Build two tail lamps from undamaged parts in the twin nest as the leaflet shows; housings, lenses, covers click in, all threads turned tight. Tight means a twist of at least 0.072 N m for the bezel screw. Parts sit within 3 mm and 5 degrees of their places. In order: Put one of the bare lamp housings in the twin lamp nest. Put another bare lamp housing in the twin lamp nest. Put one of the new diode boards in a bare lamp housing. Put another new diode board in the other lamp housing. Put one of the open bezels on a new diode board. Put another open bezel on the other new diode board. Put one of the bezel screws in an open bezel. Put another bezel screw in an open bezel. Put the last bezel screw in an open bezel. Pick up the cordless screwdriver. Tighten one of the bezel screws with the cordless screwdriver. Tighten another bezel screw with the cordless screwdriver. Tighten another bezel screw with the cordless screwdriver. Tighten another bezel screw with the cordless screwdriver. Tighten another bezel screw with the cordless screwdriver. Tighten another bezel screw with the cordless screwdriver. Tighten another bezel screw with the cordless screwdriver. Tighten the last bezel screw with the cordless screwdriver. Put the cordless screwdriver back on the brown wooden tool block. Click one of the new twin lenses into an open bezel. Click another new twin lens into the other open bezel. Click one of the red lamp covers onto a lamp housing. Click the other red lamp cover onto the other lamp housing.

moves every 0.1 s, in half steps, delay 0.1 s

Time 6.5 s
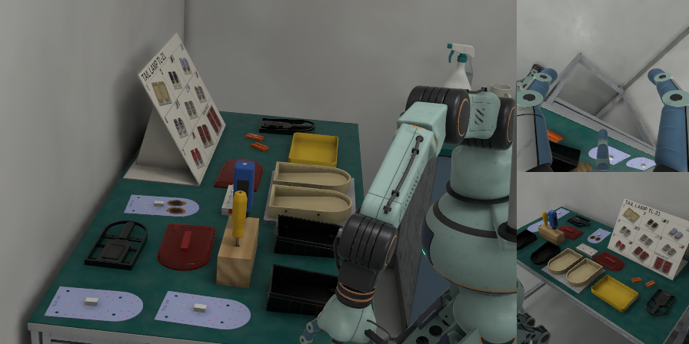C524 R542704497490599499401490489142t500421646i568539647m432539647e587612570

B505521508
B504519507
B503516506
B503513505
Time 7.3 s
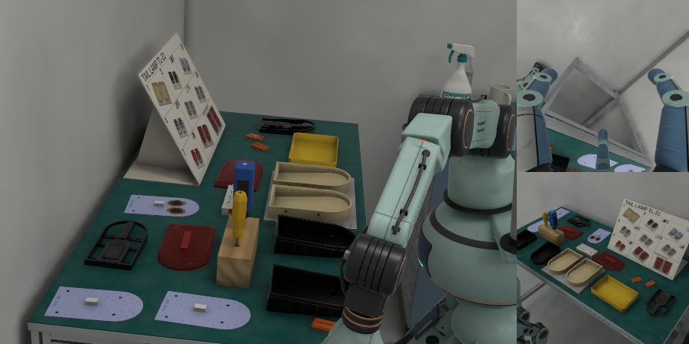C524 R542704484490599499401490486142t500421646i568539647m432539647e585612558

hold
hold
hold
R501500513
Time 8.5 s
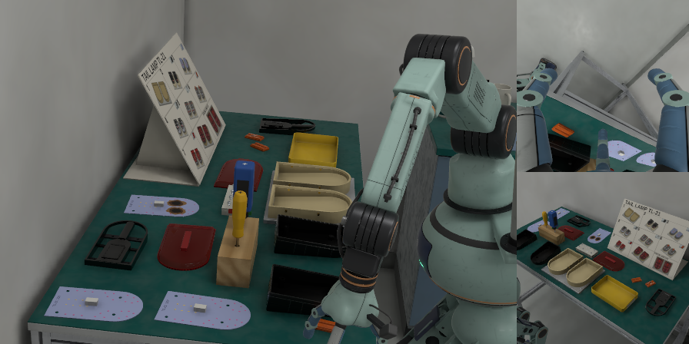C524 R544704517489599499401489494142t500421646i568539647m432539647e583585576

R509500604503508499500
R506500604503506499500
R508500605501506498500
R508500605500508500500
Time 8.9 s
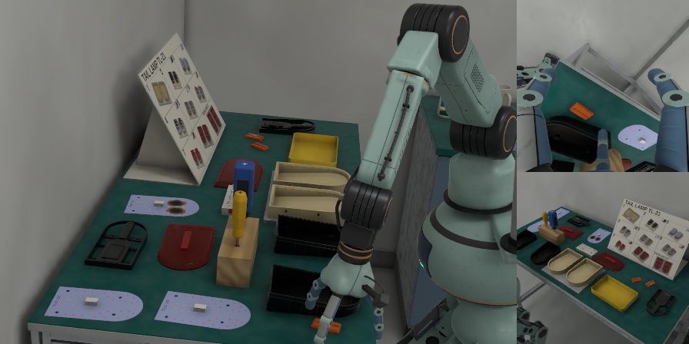C524 R546704539490599499401490499142t500421646i568539647m432539647e583575588

R508500605502508501500
R507500603503506499500
R507500603503508499500
R505500601500508500500
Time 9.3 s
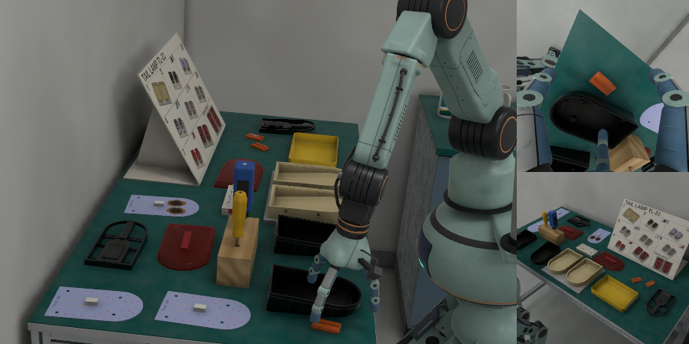C524 R548704562489599500401489505142t500421646i568539647m432539647e583568600

R506500597500506500500
R506500583503506499500
R505500565
R504500545502504501500
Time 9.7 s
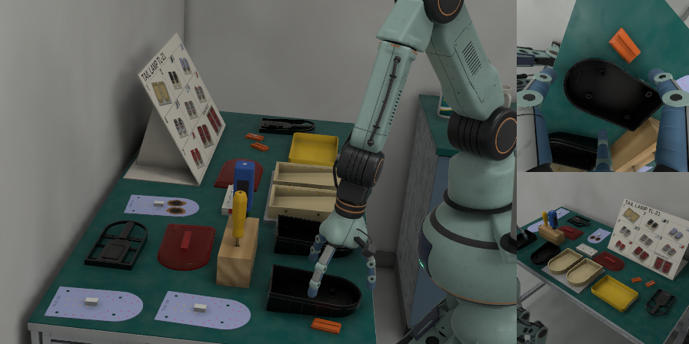C524 R549703580489599501401489509142t500421646i568539647m432539647e583564609

R503500528
R500500514
R498500506501500498500
hold
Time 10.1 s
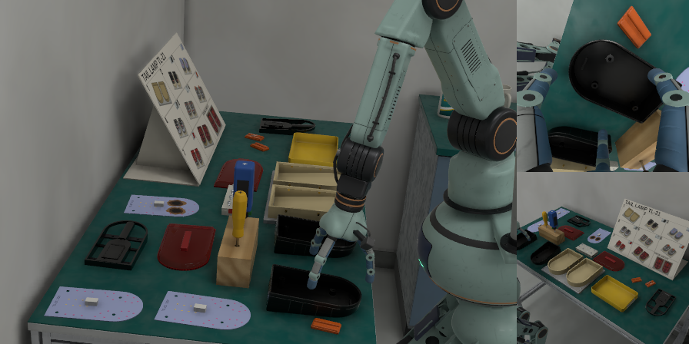C524 R549703585489599501401489510142t500421646i568539647m432539647e583563611

hold
hold
R502500487
R502500475500498500500
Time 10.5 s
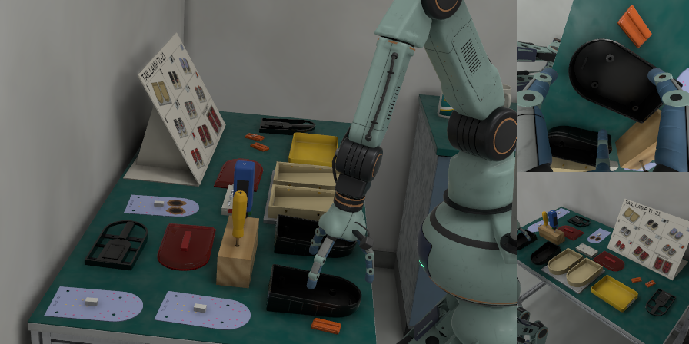C524 R549703584489599501401489510142t500421646i568539647m432539647e583563611

R503500473
R501500479500498500500
R502500487
hold
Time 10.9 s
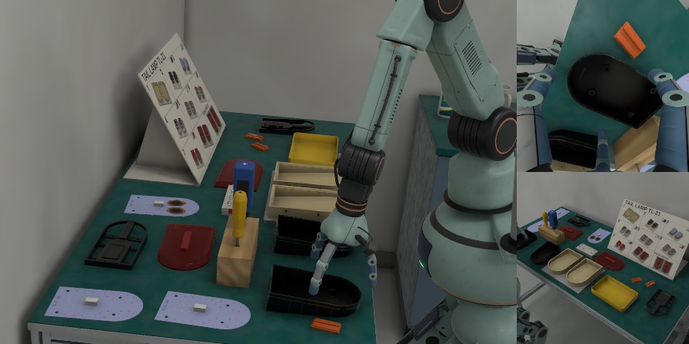C524 R550703579489599501401489509142t500421646i568539647m432539647e583564608

hold
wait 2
R498508499
R498520499
R496532499
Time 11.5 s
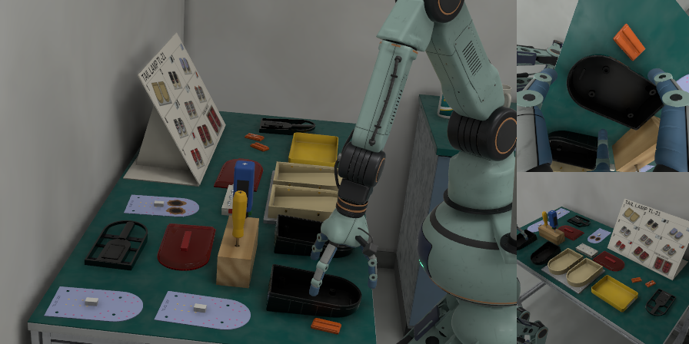C524 R550705579490599501401489509142t500421646i568539647m432539647e582565607

R494536501
R497530501
R498520499
hold
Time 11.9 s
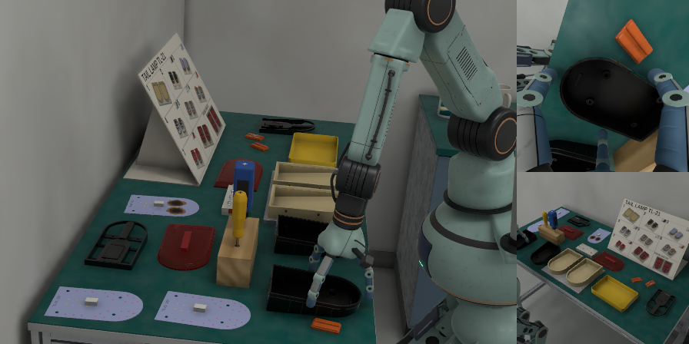C524 R549712579490599501401490509142t500421646i568539647m432539647e578569604

R500502500
hold
hold
Rt500506500i495497500m505497500
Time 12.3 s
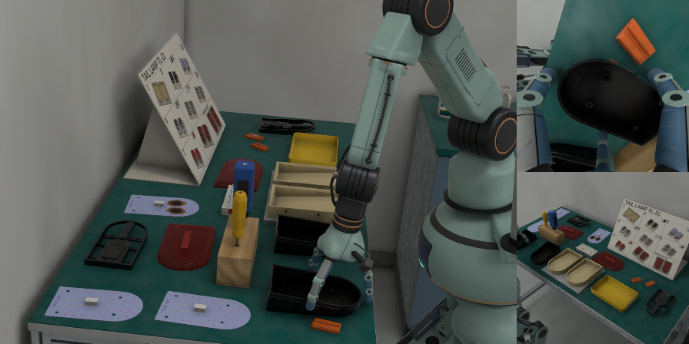C524 R549712579490599501401490509142t500421646i568539647m432539647e578569604

Rt500513500i489494500m510494500
Rt500513500i490494500m510494500
Rt500507500i501501500
Rt500512503i478488503m522488503
Rt500529502i454474498m545475498
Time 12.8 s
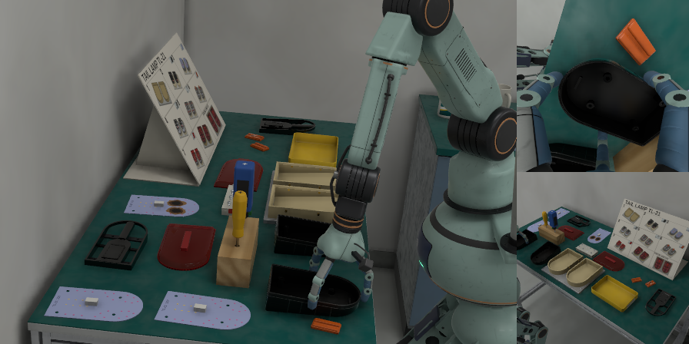C524 R549712579490599501401490509127t500431646i564537646m438535646e578569604

R500498500t500544498i435463486m561466487
R500488500t500544497i437466486m560468487
R501474503i437468485m560470486
R500452514t500544496i437469485m561471486
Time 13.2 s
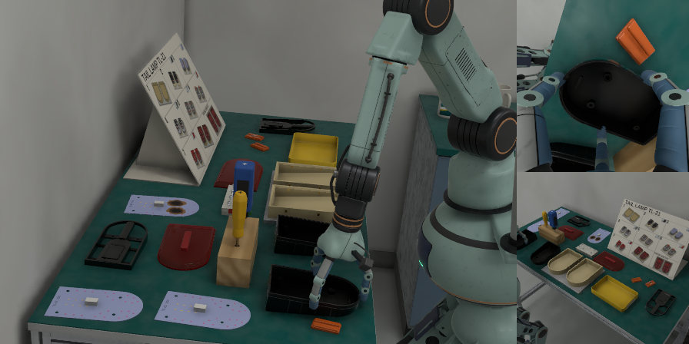C524 R549710579490599501401490509121t500432648i562533647m440532647e579568605

R500436533
R501438560501500498500
R504450586499500497500
R505464599499500497500
